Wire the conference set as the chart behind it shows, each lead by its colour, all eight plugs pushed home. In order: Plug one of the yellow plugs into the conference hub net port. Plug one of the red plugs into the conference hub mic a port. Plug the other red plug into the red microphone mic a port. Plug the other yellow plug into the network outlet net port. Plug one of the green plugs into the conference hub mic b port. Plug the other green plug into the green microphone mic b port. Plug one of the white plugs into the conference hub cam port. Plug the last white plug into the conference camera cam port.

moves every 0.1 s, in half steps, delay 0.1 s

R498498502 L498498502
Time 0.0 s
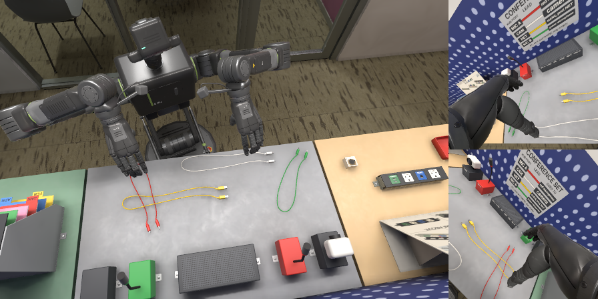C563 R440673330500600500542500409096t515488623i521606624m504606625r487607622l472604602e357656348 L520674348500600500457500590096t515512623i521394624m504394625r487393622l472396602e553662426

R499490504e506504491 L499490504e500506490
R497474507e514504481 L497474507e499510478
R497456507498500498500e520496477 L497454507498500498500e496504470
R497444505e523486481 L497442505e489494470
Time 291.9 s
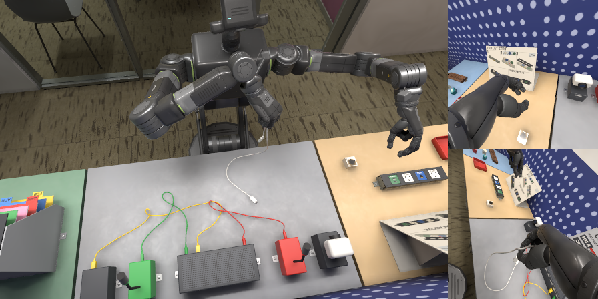C563 R543675364501600500583499444000t516541624i520549618m505536572r490536601l481534560e453656351 L645679346472590467425500566023t517453622i521415626m503415625r491467567l481466560e648683441

R506506501498498500500
hold
hold
R497498503
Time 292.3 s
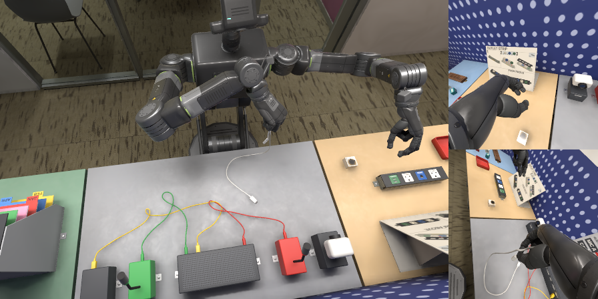C563 R546678363499600500584500445000t516541624i520549618m505536572r490536601l481534560e455657351 L645679346472590467425500566023t517453622i521415626m503415625r491467567l481466560e648683441

hold
hold
L497496503
hold
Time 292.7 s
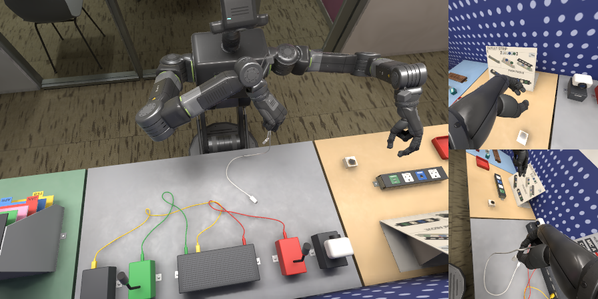C563 R546678364500600500584500445000t516541624i520549618m505536572r490536601l481534560e455657351 L645679346472590467425500566023t517453622i521415626m503415625r491467567l481466560e648683441

hold
hold
R513510503
R528526504500500498500
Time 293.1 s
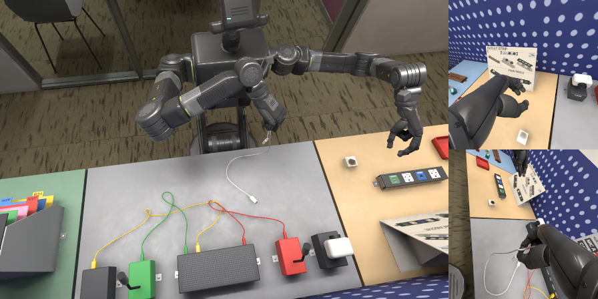C563 R546678364500600500584500445000t516541624i520549618m505536572r490536601l481534560e455657351 L645679346472590467425500566023t517453622i521415626m503415625r491467567l481466560e648683441

R546542505501500496500
R554550505501500494500
R560556506
R561556507499500494500
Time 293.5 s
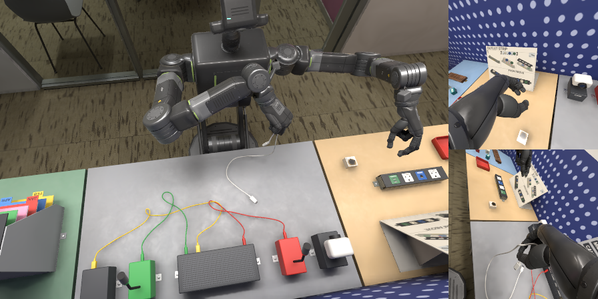C563 R554685364501600500584499445000t516541624i520549618m505536572r490536601l481534560e461660350 L645679346472590467425500566023t517453622i521415626m503415625r491467567l481466560e648683441

R561556507499500494500
R560556504499500494500
R558556492501502494500
R555554480500502492500e533518503
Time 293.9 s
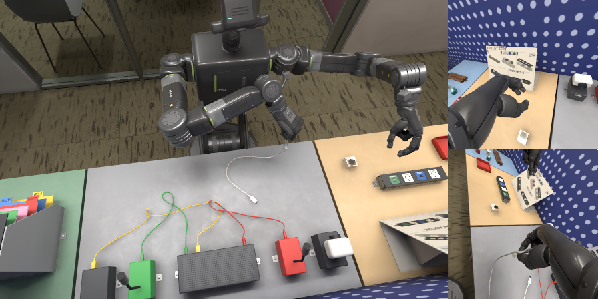C563 R567697365504600500584496445000t516541624i520549618m505536572r490536601l481534560e471665350 L645679346472590467425500566023t517453622i521415626m503415625r491467567l481466560e648683441

R553554468502502491500e526498507
R549550461500504492500e524486509
R548548455500504492500e528506506
R546548456502504491500e531526504
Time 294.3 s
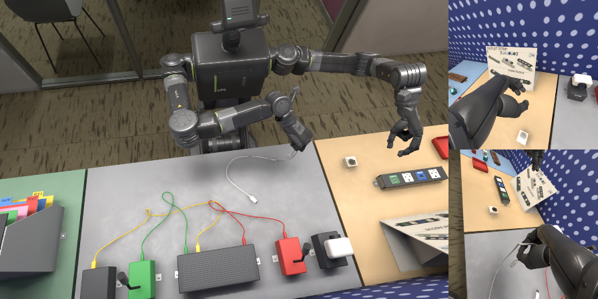C563 R578708359509600501582493444000t516541624i520549618m505536572r490536601l481534560e476667351 L645679346472590467425500566023t517453622i521415626m503415625r491467567l481466560e648683441

R543548450502504491500e529536502
R533546446502506491500e525540501
R515540444502506491500
R498530441502506491500
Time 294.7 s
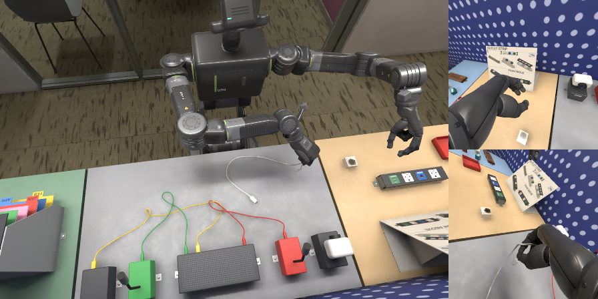C563 R587718350513599502580491441000t516541624i520549618m505536572r490536601l481534560e481673351 L645679346472590468425500566023t517453622i521415626m503415625r491467567l481466560e648683441

R485524438501506494500e482534492
R481522439501508494500e480538492
R479524439503508493500
R480522443503506493500
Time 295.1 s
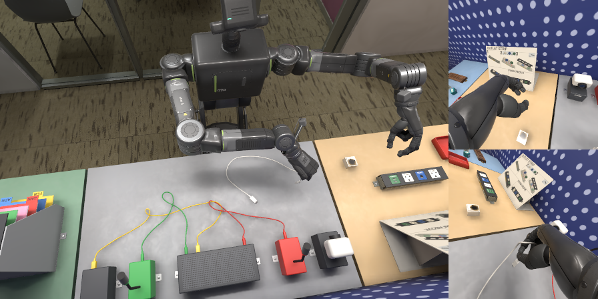C563 R586724338518598503577488438000t516541624i520549618m505536572r490536601l481534560e478680349 L645679346472590468425500566023t517453622i521415626m503415625r491467567l481466560e648683441

R485526458503506493500
R493528475503506495500
R498528490503504495500
R503526497501504496500
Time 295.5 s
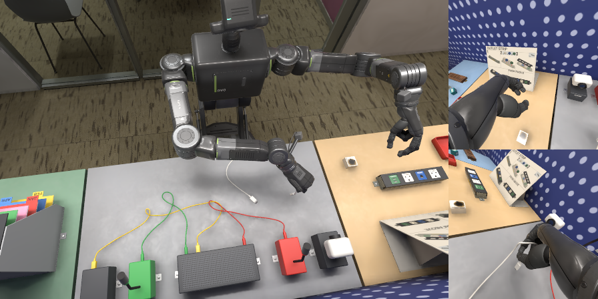C563 R583729329522597505574487434000t516541624i520549618m505536572r490536601l481534560e475685348 L645679346472590467425500566023t517453622i521415626m503415625r491467567l481466560e648683441

R509528504501504496500
R516526509501504496500
R522524516501502496500
R527520519501502496500
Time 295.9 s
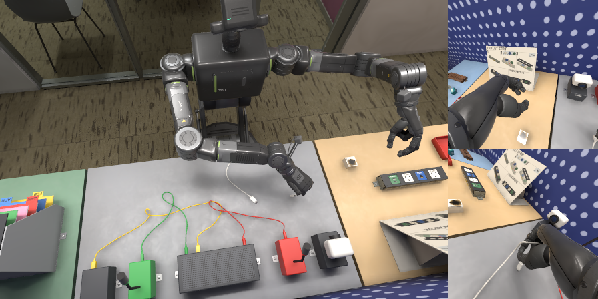C563 R586735329525597505572485432000t516541624i520549618m505536572r490536601l481534560e476689349 L645679346472590467425500566023t517453622i521415626m503415625r491467567l481466560e648683441

R531518520501502496500
R531520522501502494500
R529522520501504494500
R527524521501504494500
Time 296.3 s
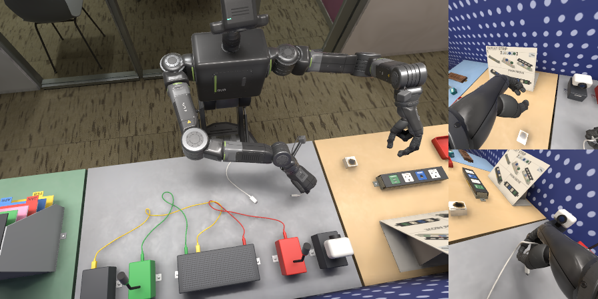C563 R592739332528596506571484431000t516541624i520549618m505536572r490536601l481534560e481693351 L645679346472590467425500566023t517453622i521415626m503415625r491467567l481466560e648683441

R525526519499502494500
R525528521498502492500
R523528520498504492500
R521528520499504494500
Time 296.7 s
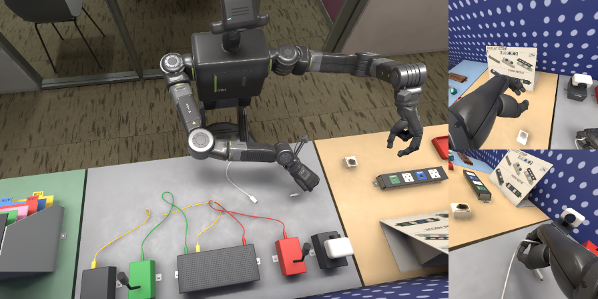C563 R597745336532595505569481430000t516541624i520549618m505536572r490536601l481534560e485697353 L645679346472590467425500566023t517453622i521415626m503415625r491467567l481466560e648683441

R515526515499502494500
R513520514
R506512509499500496500
hold
